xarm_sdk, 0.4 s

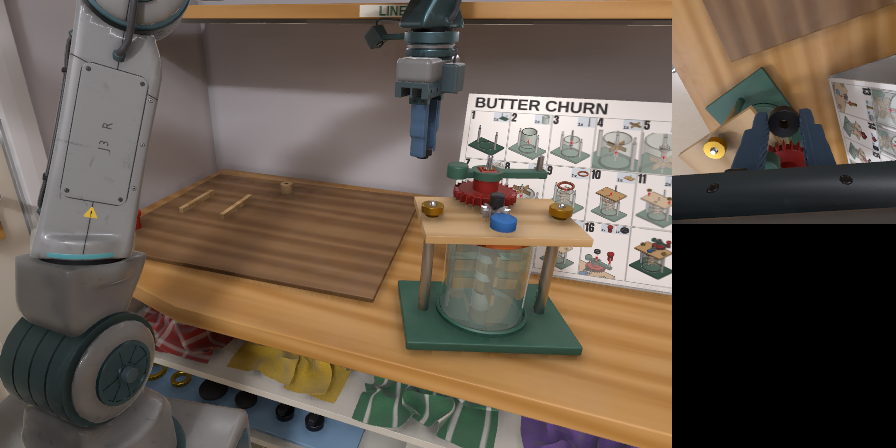R 391 -337 222, -1 -1 -100, 93 -37 0, 27. Base. Camera -259 -333 390, 89 17 -42, 19 -98 0
arm.set_servo_cartesian([391.2, -336.8, 222.2, -179.8, 0.5, 68.3])
arm.set_gripper_position(206)
base.move(0.0, 0.0, 0.0)

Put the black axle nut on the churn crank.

arm.set_servo_cartesian([363.6, -404.1, 253.2, -179.9, 0.4, 65.1])
arm.set_gripper_position(4)
base.move(0.0, 0.1, 0.0)
